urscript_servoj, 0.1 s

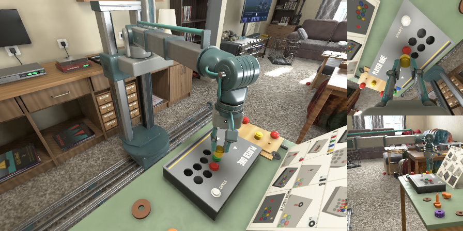R joints 21 93 203 203 0 -93 32, 855 -313 154, 0 0 -100, -81 -59 0, 24. Torso joints 648. Base. Camera 1004 -672 513, -57 60 -57, 72 69 1
servoj([0.3721, 1.6206, 0.203, 0.203, 0.0045, -1.6224, 0.5650])
rq_move(192)
set_torso([0.648])
set_base([0.000, 0.000, 0.0000])

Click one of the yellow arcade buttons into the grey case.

servoj([0.4135, 1.5928, 0.208, 0.208, 0.0001, -1.5929, 0.5234])
rq_move(224)
